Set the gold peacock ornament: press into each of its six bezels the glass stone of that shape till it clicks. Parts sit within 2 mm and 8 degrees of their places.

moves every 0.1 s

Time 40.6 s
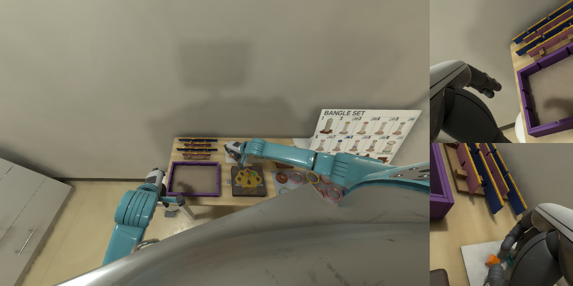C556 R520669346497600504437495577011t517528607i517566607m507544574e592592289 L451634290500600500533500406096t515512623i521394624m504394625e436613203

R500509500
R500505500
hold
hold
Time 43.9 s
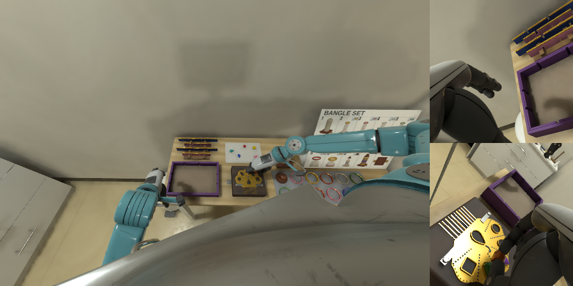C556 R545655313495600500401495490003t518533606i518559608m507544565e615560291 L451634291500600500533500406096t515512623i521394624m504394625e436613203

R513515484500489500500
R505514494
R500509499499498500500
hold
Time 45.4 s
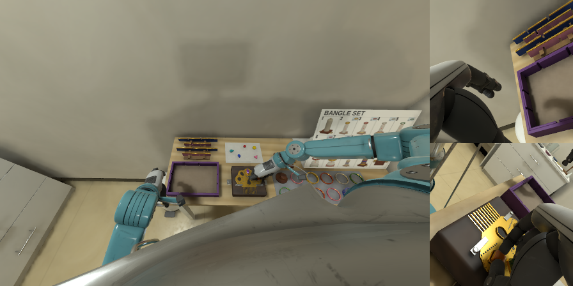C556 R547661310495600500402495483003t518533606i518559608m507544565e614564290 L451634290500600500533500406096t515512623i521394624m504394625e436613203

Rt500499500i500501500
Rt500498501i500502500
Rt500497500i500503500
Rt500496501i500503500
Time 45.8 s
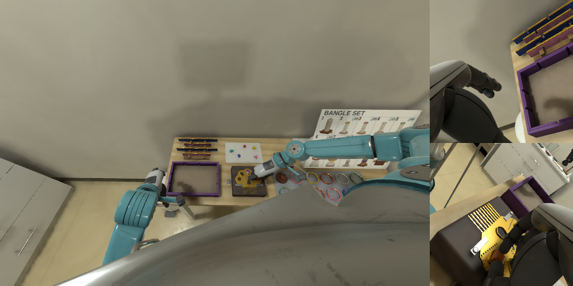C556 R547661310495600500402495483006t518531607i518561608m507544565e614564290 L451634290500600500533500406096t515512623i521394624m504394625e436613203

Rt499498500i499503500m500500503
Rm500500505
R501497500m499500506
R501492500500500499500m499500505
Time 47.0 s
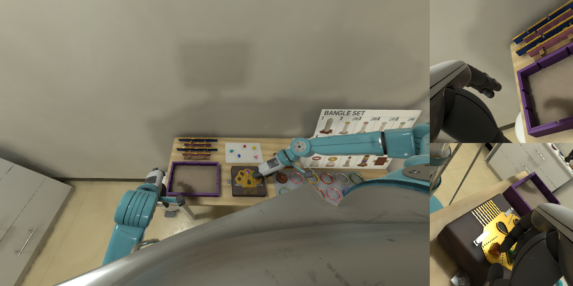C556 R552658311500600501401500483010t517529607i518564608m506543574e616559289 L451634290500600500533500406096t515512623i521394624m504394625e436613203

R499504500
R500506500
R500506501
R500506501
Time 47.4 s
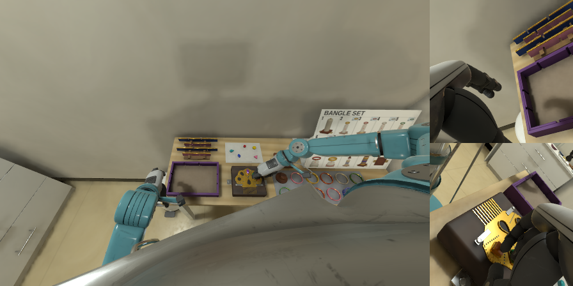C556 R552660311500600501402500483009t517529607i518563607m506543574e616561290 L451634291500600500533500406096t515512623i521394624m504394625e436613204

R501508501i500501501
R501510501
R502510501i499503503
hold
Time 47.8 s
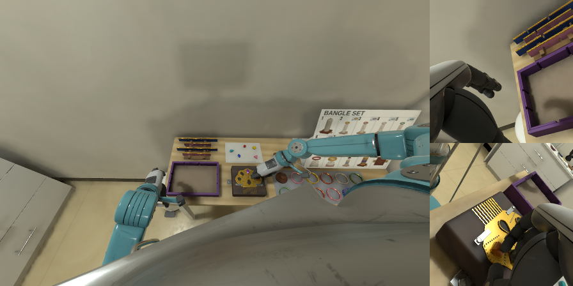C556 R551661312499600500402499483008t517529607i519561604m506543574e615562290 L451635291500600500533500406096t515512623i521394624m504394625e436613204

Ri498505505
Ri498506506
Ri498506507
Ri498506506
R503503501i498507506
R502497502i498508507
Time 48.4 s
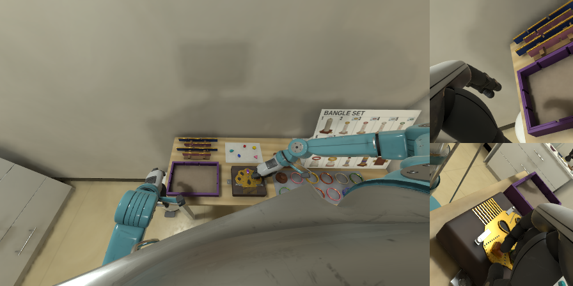C556 R552660311499600500402499483009t517529607i518563606m506543574e616562290 L451635291500600500533500406096t515512623i521394624m504394625e436613204

R496488510501498499500i498508507
R489481518502496499500
R481484531503493500500i500499499e488502516
R475493541504491501500i501496497e478513523
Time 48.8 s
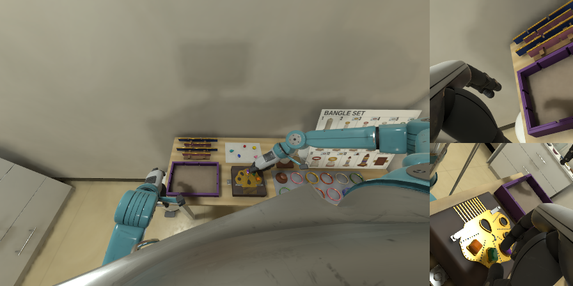C556 R547654319500600503403500477013t517529607i516570612m506543574e614561293 L451634291500600500533500406096t515512623i521394624m504394625e436613204

R472499546504489501500i501495496e471518526
R472501545505488501500i501497497
R472502545505488502500
R474507542505489502500
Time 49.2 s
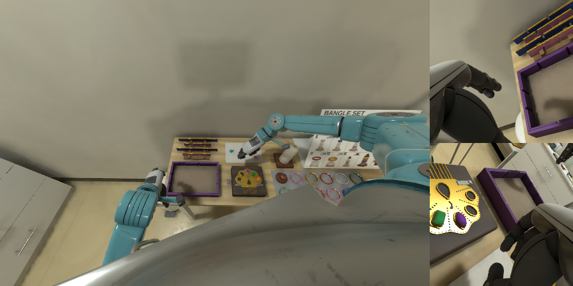C556 R535655338496600509408500461010t517529607i518565608m506543574e600569304 L451634291500600500533500406096t515512623i521394624m504394625e436613203

R483519529504492501500
R492530513503495500500
R498527503502497500500
R500518500
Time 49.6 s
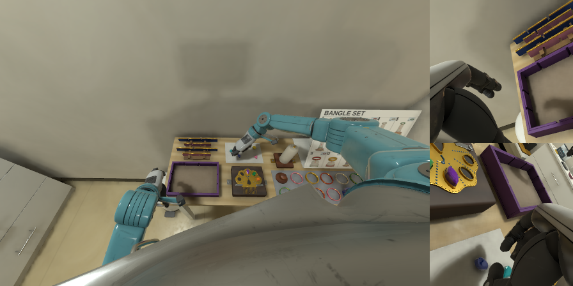C556 R530664346494599512412500452010t517529607i518565608m506543574e587577307 L451635290500600500533500406096t515512623i521394624m504394625e436613203

R501509500
hold
hold
hold
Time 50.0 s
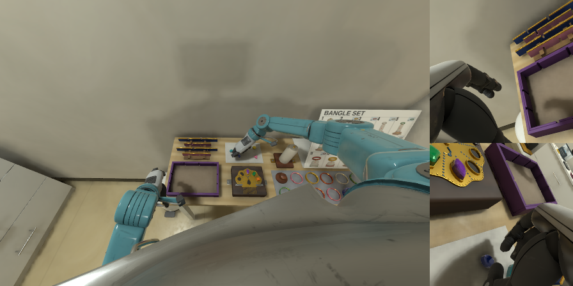C556 R531666347494599513412501452010t517529607i518565608m506543574e586579307 L451635291500600500533500406096t515512623i521394624m504394625e436613203

R499504501500499500500
R498508501499499500500
R499511500
R500511500
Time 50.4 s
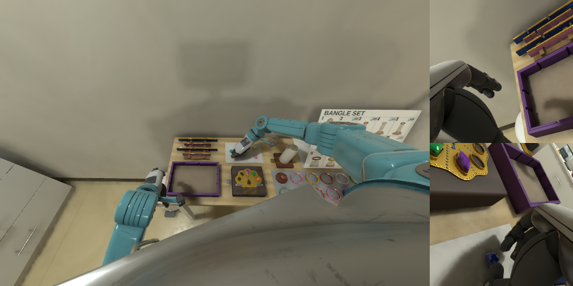C556 R530670347494599512413500451010t517529607i518565608m506543574e583581307 L451635290500600500533500406096t515512623i521394624m504394625e436613203

R500509500
R500505500
R500502500
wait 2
Rt500501500i500497500
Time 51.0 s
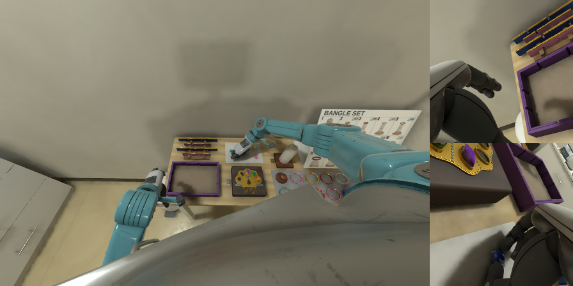C556 R530672347494599512413500451010t517529607i518565608m506543574e581582307 L451635290500600500533500406096t515512623i521394624m504394625e436613203

Rt500503500i500495500
Rt500503500
Rt501503500i501495500
Rt501503500i501495500
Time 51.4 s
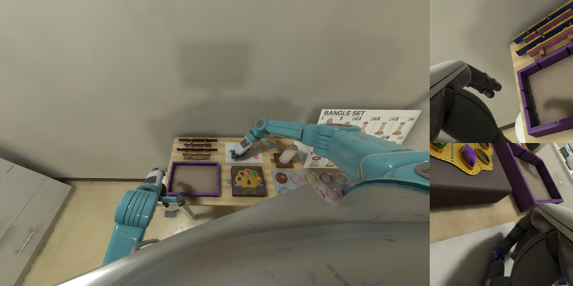C556 R530672347494599512413500451004t518533607i518559608m506543574e581582307 L451635290500600500533500406096t515512623i521394624m504394625e436613203

Ri500495500
Rt500499499i500499499
Rt500501498i501498498m500500498
Rt500502498i501497498m500500497
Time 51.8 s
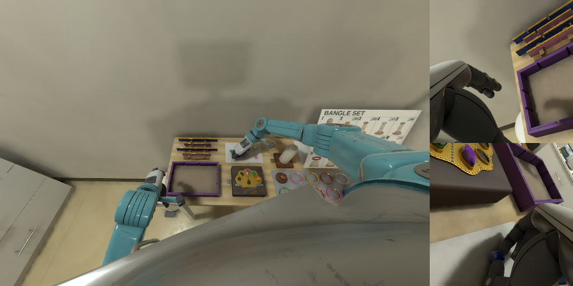C556 R530672347494599512413500451003t518533606i519558608m506543573e582582307 L451635290500600500533500406096t515512623i521394624m504394625e436613203

Rt500504498m500500497
Ri500496499m500500497
Rm500500497
Rm500500497
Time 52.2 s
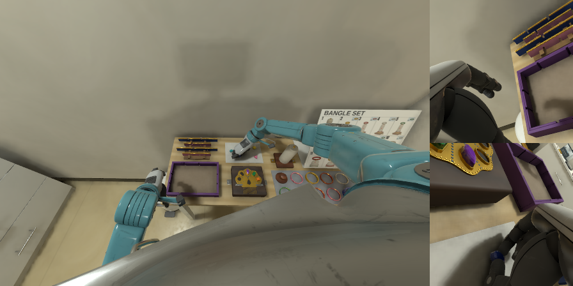C556 R530672347494599512413500451002t518534606i518557608m506544569e582582307 L451635290500600500533500406096t515512623i521394624m504394625e436613203

R500499500i501496498m500500497
R500495500e504494503
R500487500m500500497
R500475500500499500500
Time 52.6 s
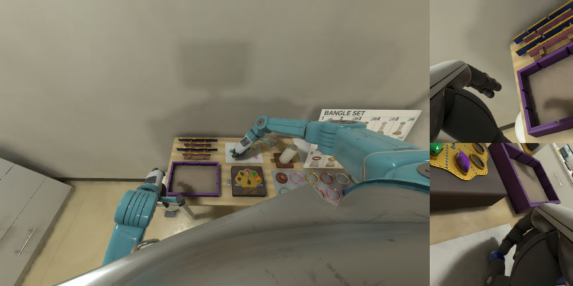C556 R530668347494599512413500451002t518534606i519557608m506544566e584580308 L451634290500600500533500406096t515512623i521394624m504394625e436613203

R500466496500497500500
R499465482500495501500
R499470464500493501500
R499483451499492500500
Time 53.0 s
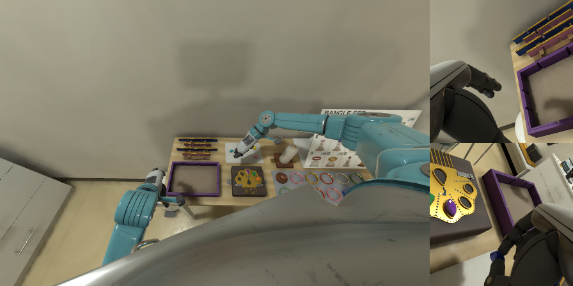C556 R530654337492599512417501444002t518534606i519557608m507544565e595572306 L451634290500600500533500406096t515512623i521394624m504394625e436613203

R498495446499492500500e521490489
R498506451499494500500e514495491
R499511462499496500500
R499514478
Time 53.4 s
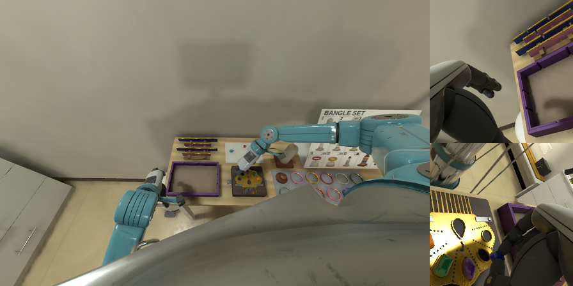C556 R529657318492599511421500438002t518534606i519557608m507544565e602569302 L451634290500600500533500406096t515512623i521394624m504394625e436613203

R499513492500499501500
R500508499
hold
hold
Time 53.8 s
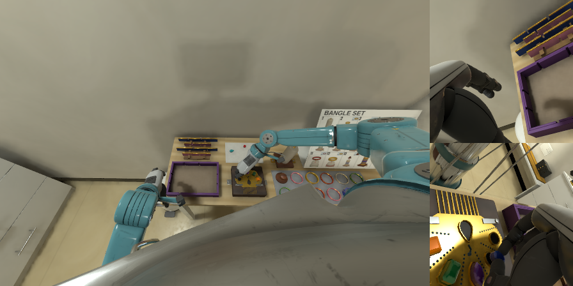C556 R529660317491599511422500438002t518534606i519557608m507544565e601571301 L451634290500600500533500406096t515512623i521394624m504394625e436613203

R500502500
R500504500
R500503499
R500502499
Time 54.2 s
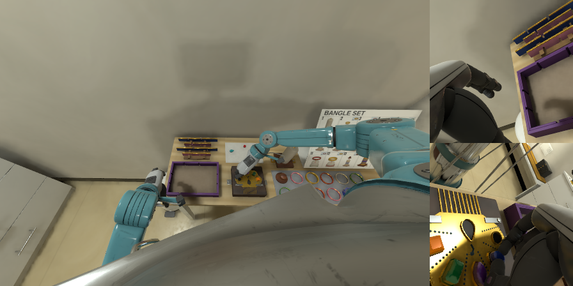C556 R529661317491599511422500438002t518534606i519557608m507544565e601572301 L451634290500600500533500406096t515512623i521394624m504394625e436613203

R500501500
hold
hold
Rt500501500i500498499
Rt499500500i500499500
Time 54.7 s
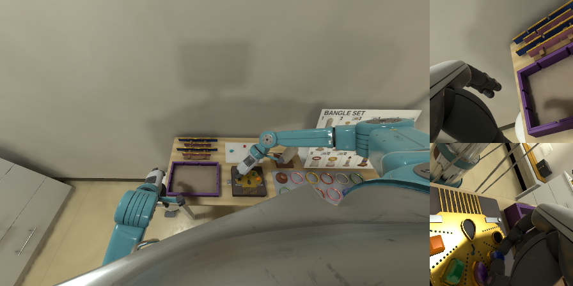C556 R529661317491599511422500438002t518534606i519558608m507544565e601572301 L451634290500600500533500406096t515512623i521394624m504394625e436613203

Rt500499500i500501500
Rt500498500i500502500
Rt500497501i500503500
Rt500496501i500503500
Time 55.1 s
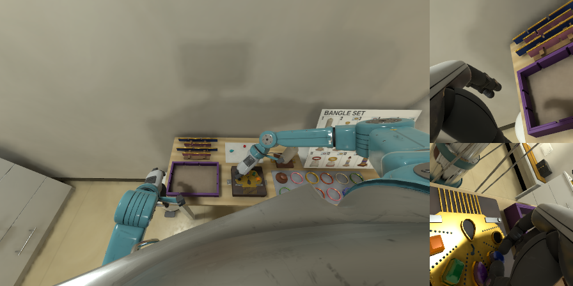C556 R529661317491599511422500438005t518531607i518560608m507544565e601572301 L451634290500600500533500406096t515512623i521394624m504394625e436613203

Rt500498499i499504499m500500502
Rt500500499m500500505
Rm500500506
Ri500501500m500500506
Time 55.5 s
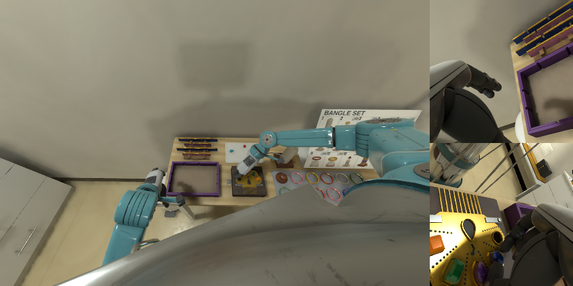C556 R529661317491599511422500438009t518530606i518563607m507543569e601572301 L451634290500600500533500406096t515512623i521394624m504394625e436613203

R500497500499500499500m500500504
R501493501498500498500
R505492504495500496500m500500502
R511494509491500493500
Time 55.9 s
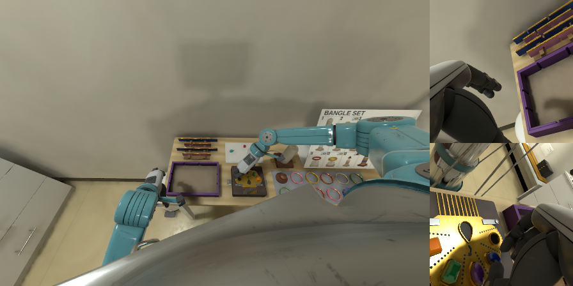C556 R530659317494600507422500438009t518530606i518564608m507543574e600571302 L451634290500600500533500406096t515512623i521394624m504394625e436613203

R510497510492500493500
R505499505
R502500501499500499500
hold
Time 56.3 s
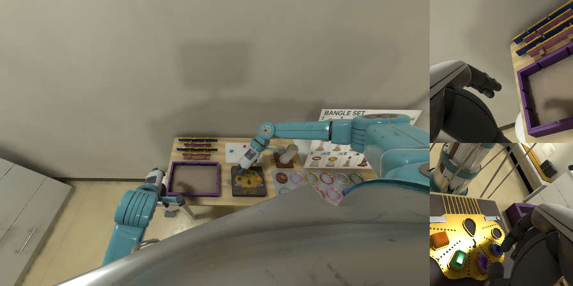C556 R533658320500600500422500438009t518530606i518564608m507543574e598571304 L451634290500600500533500406096t515512623i521394624m504394625e436613203

R500500500
R500501500
R500503500
R500505500
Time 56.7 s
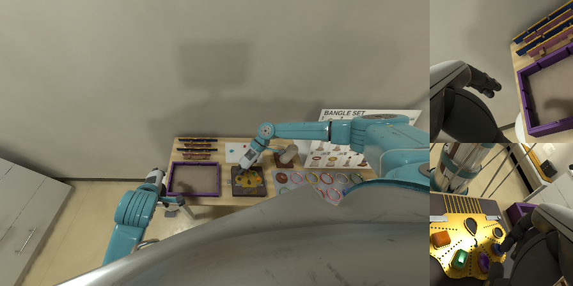C556 R533659320500600500422500438009t518530606i518564608m507543574e598571304 L451634290500600500533500406096t515512623i521394624m504394625e436613203

R499506500
R499506500
R500507501
R500509501i499501502
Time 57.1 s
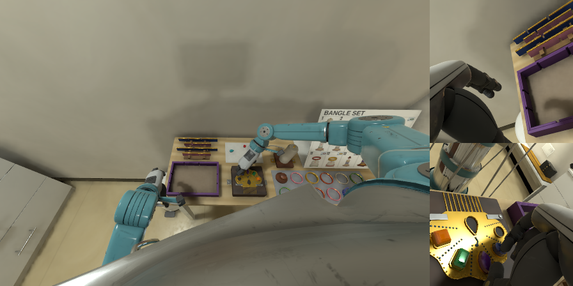C556 R533660320500600500422499438008t518530606i518562605m507543574e597572305 L451634291500600500533500406096t515512623i521394624m504394625e436613204

R500510501
R501509501i499502504
R502509501500500499500i499504505
Ri498505506
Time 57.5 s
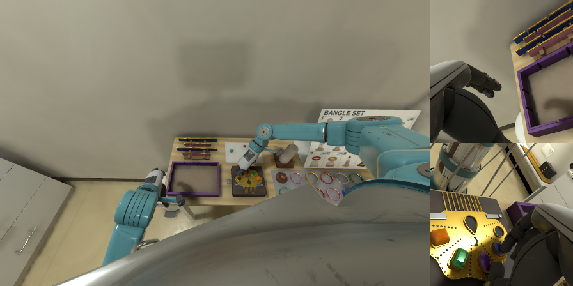C556 R532661320499600499422499437007t517530606i519561604m507543574e596573305 L451634291500600500533500406096t515512623i521394624m504394625e436613204

hold
Ri498506507
R502505502t501497501i498509507
R502499502i497511508
R503492507501505499500t500498500i497511507
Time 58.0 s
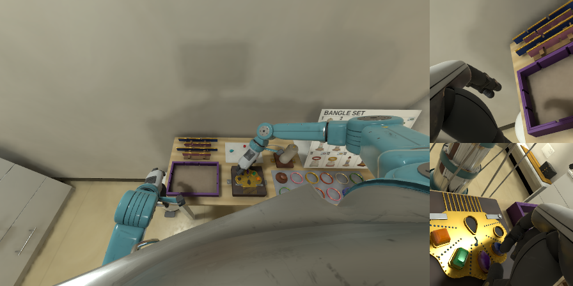C556 R533660320500600499422499437010t518528607i518564608m507543574e597572304 L451634290500600500533500406096t515512623i521394624m504394625e436613203

R503484516501513500500i498509505
R504483528501521500500i499504501
R507490537500527501500i501496496e507490499
R508497541500532501500i502494495
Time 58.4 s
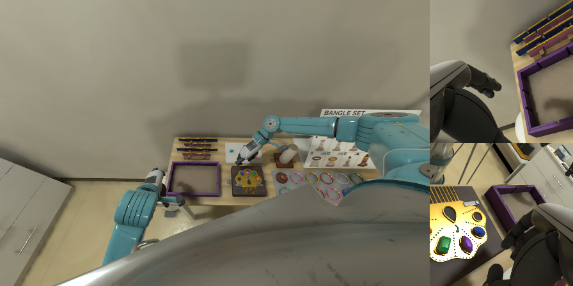C556 R535654330499600499408499461015t517528606i516571611m507543574e600569304 L451634291500600500533500406096t515512623i521394624m504394625e436613204

R509500542500534501500i501495496
R508500540500535502500t500501500
R508500539500535502500i500499500
R507501540501534501500
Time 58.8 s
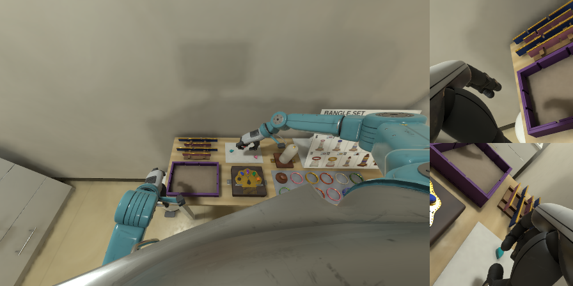C556 R538654348497600499401497511012t517528606i517566608m507543574e602568303 L451635291500600500533500406096t515512623i521394624m504394625e436613203

R508505541501533501500
R506514533501530501500e492502506
R503526520501525501500e488506507
R501529508502518500500e488510504
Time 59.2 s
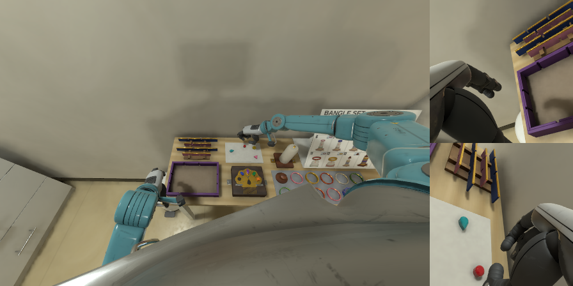C556 R541660361496600501415496553011t517529606i517566608m507543574e598569305 L451634290500600500533500406096t515512623i521394624m504394625e436613203

R500524502501509500500e490511500
R500515499501503500500e494509499
hold
hold
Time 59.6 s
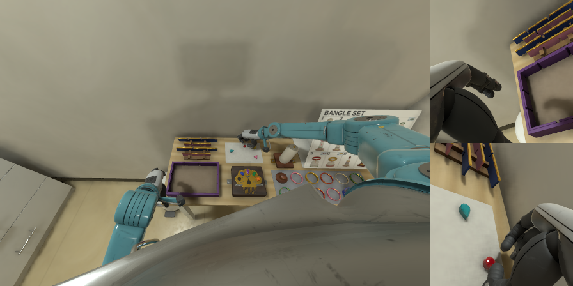C556 R541667362496600503420495560011t517529606i517566608m507543574e596573305 L451634290500600500533500406096t515512623i521394624m504394625e436613203

hold
R500504501
R499508501
R499511500
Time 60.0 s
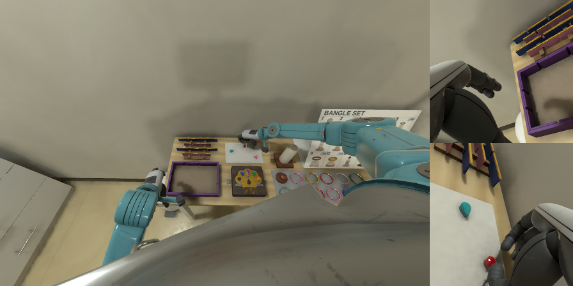C556 R540668362496600503420495560011t517529606i517566608m507543574e595575304 L451634290500600500533500406096t515512623i521394624m504394625e436613203

R500511500
R500509499
R500506500
hold
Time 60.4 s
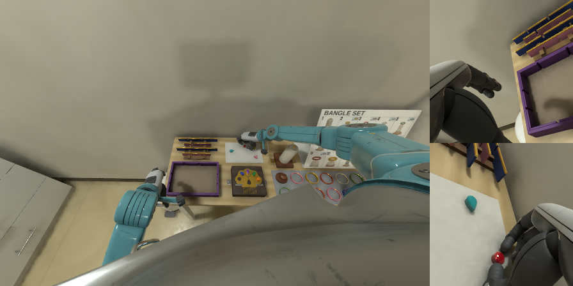C556 R541672362496600503420495560011t517529606i517566608m507543574e593578303 L451634290500600500533500406096t515512623i521394624m504394625e436613203

hold
hold
Rt500504500i500495500
hold
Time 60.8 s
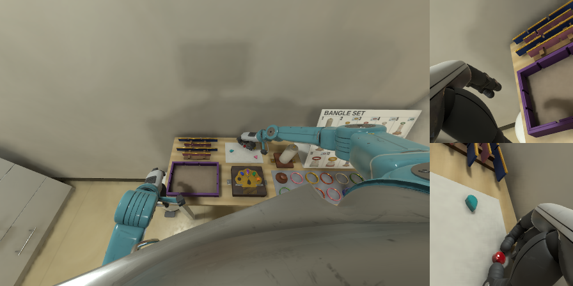C556 R540672362496600503420495560008t517530606i518564608m507543574e592579303 L451634290500600500533500406096t515512623i521394624m504394625e436613203

Ri501495500
Rt500502500i501495500
Rt500502500i501495500
Rt500498500i500499499
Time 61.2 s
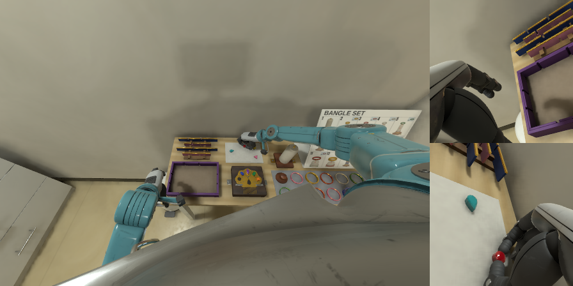C556 R540672362496600503420495560004t517532607i518559609m507543574e592579303 L451634290500600500533500406096t515512623i521394624m504394625e436613203

Rt500500499i500498498m500500498
Rt500502498m500500497
Rt501504498i501497498m500500497
Ri501497499m500500497
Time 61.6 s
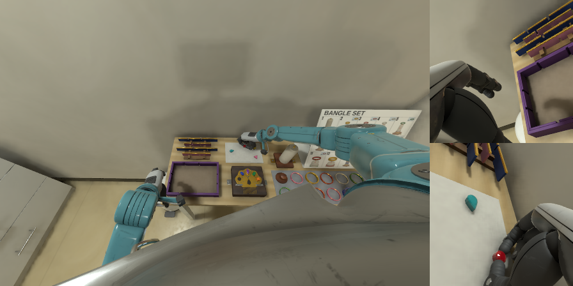C556 R540672362496600503420495560004t518533606i519559607m507543571e592579303 L451634290500600500533500406096t515512623i521394624m504394625e436613203

Ri500496499m500500497
Ri500496499m500500497
Rm500500497
R500496500m500500497
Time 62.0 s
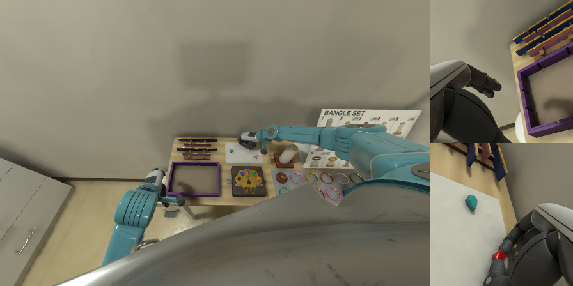C556 R540672362496600503420495560003t518533606i518559608m507543568e592579303 L451634290500600500533500406096t515512623i521394624m504394625e436613203

R500489500
R500476499500499500500m500501498
R499461497500497500500
R497461487499496500500
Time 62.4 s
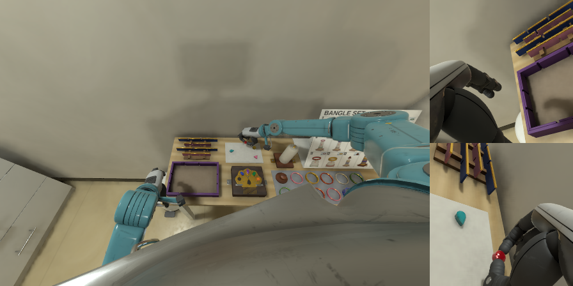C556 R540660361496600504418495557004t518533606i518559608m507544565e598570305 L451634290500600500533500406096t515512623i521394624m504394625e436613203

R493474471499496500500
R489485459499495500500
R486492449499494501500
R484497441499493500500
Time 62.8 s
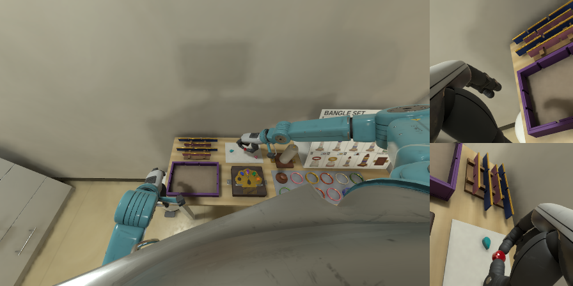C556 R535654343496600502414495551004t518533606i518559608m507544565e606563302 L451635290500600500533500406096t515512623i521394624m504394625e436613203

R483499437500492500500
R482500437500492500500
R484504442500494500500
R486509450500495500500
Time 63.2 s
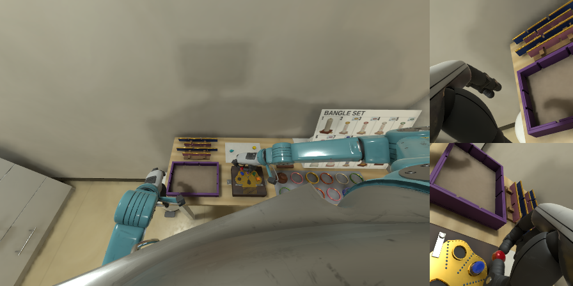C556 R528655317496600502409495542004t518533606i518559608m507544565e611568292 L451634290500600500533500406096t515512623i521394624m504394625e436613203

R491513466
R496516484500498501500
R499513496
hold
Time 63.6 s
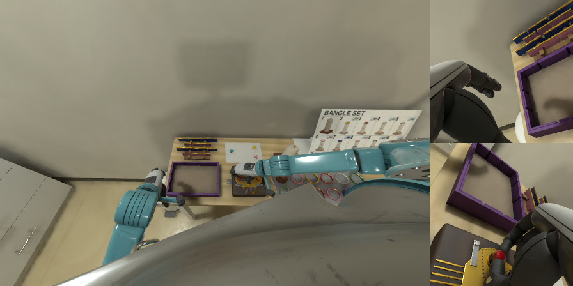C556 R526660310495600502408495540004t518533606i518559608m507544565e610574288 L451634290500600500533500406096t515512623i521394624m504394625e436613203

hold
hold
R501501500500498499500
R501503501500496499500t499501500m500500499
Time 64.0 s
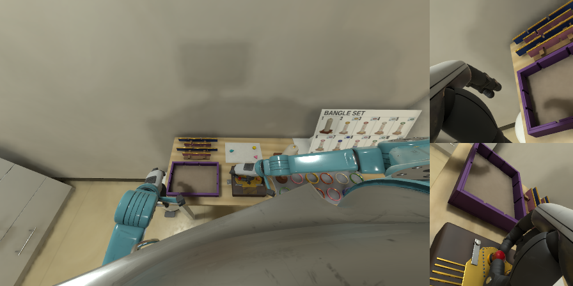C556 R527661310496600502407495538004t518533606i518559608m507544565e610574288 L451634290500600500533500406096t515512623i521394624m504394625e436613203

R500503501500497500500
hold
R500501500
hold
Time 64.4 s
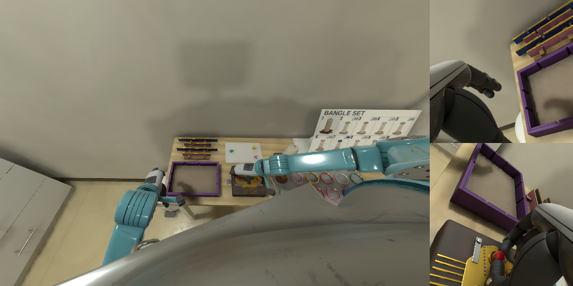C556 R526661311495600502407495536004t518533607i518559608m507544564e610574289 L451634290500600500533500406096t515512623i521394624m504394625e436613203

hold
hold
Rt500501499i501498499
Rt499500500i500499500
Rt500499500i500501500
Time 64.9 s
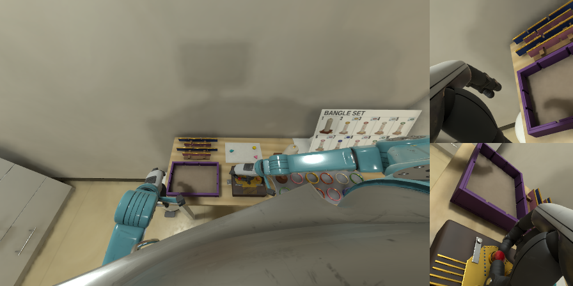C556 R526661311495600502407495536004t517533607i518559608m507544564e610574289 L451634290500600500533500406096t515512623i521394624m504394625e436613203

Rt500498501i499502500
Rt500497501i499502500
Rt500496501i500503499
Rt500498499
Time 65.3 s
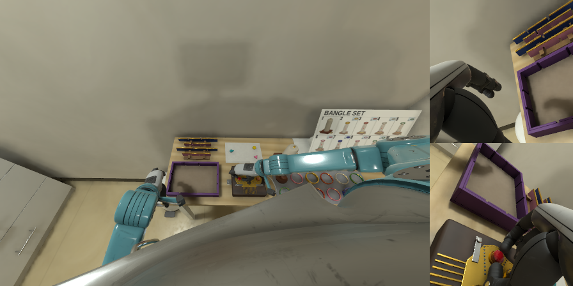C556 R527662311496600502407495536010t517529608i518563608m507544564e610574289 L451634290500600500533500406096t515512623i521394624m504394625e436613203

Ri500503500m500499504
Rm500500506
Rm500500506
R500497499m500500506
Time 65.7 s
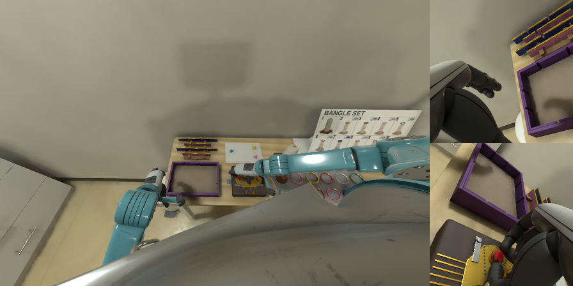C556 R527661311495600502407495536011t518529606i518565608m507544570e610574289 L451634290500600500533500406096t515512623i521394624m504394625e436613203

R501491499500500499500
R506490498499500498500
R512493495498499496500
R513497495
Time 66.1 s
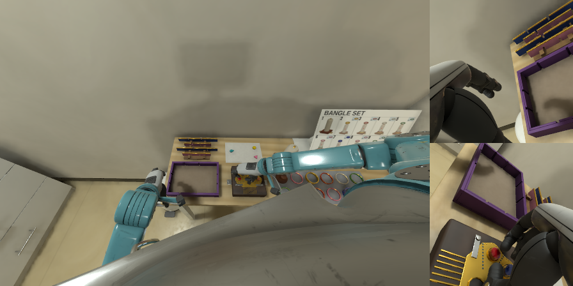C556 R530658309500600500406499535011t518529606i518565608m507544574e612570290 L451634290500600500533500406096t515512623i521394624m504394625e436613203

R507499497499500498500
hold
hold
hold
